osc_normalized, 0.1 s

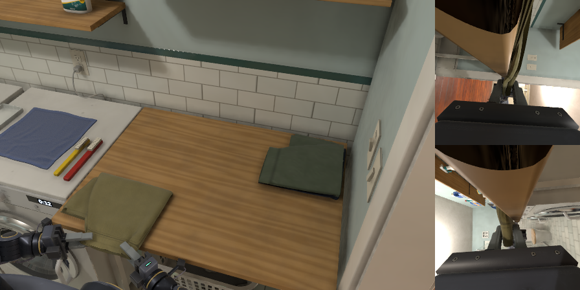R 374 -35 7, 42 90 12, 5 11 -99, 22. L 374 87 2, 42 -91 -2, 1 -2 100, 21. Base. Camera -151 -489 927, 73 24 -64, 30 -95 -1

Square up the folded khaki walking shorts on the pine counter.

[-0.002, 0.001, -0.002, 0.065, -0.037, -0.002, 0.66, -0.002, 0.002, 0.007, 0.055, 0.018, -0.001, 0.67, 0.000, 0.000, 0.000]
